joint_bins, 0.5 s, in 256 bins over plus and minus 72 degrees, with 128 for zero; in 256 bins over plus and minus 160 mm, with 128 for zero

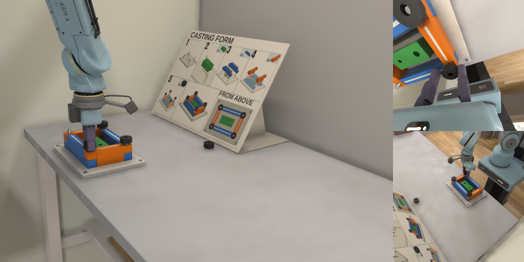R joints 39 29 43 136 -52 34 -137, 402 -21 70, 0 0 -100, -19 -98 0, 36. Torso joints 500. Camera 87 -837 390, 57 76 -31, 81 -59 4

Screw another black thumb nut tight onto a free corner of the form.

128 128 128 128 128 129 128 0 128
